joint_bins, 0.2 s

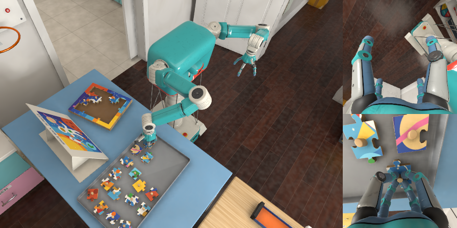R joints 109 24 129 134 -86 -62 97, 208 -512 30, -1 0 -100, -65 76 1, 11, tips 0 -12 123, 13 0 123, 0 12 123, -11 0 123. L joints 81 59 -43 122 -75 110 -7, 369 205 211, 0 0 -100, 0 -100 0, 126, tips 0 73 123, 73 0 123, 0 -73 123, -73 0 123. Torso joints 326. Base. Camera 696 -984 1277, -34 47 -82, 76 64 5

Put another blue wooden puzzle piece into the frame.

128 128 128 128 128 128 128 0 128 128 128 128 128 127 128 125 127 129 128 127 128 128 128 128 128 128 128 255 128 128 128 128 128 128 128 128 128 128 128 128 128 128 128 128
